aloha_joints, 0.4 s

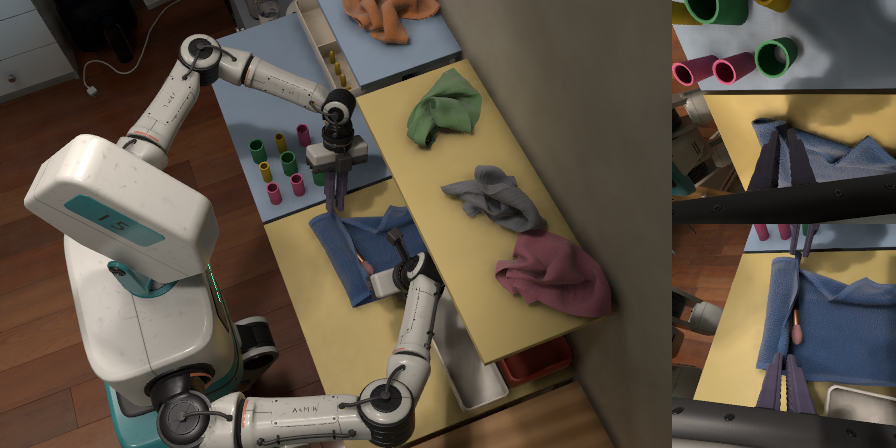R joints 91 22 -108 80 125 -63 -45, 447 -1 55, -28 42 -87, 96 7 -27, 7. L joints 94 50 -109 91 -62 74 -53, 434 215 55, -25 -33 -91, 96 4 -27, 13. Torso joints 300. Base. Camera 267 -600 1515, 9 46 -88, 93 -35 -9
[1.640, 0.880, -1.906, 1.582, -1.087, 1.295, -0.920, 0.10, 1.595, 0.381, -1.888, 1.392, 2.188, -1.108, -0.785, 0.06, 0.300, 0.000, 0.000, 0.000]

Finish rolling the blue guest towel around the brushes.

[1.640, 0.872, -1.902, 1.567, -1.083, 1.302, -0.925, 0.17, 1.594, 0.377, -1.883, 1.377, 2.191, -1.118, -0.792, 0.17, 0.300, 0.000, 0.000, 0.000]
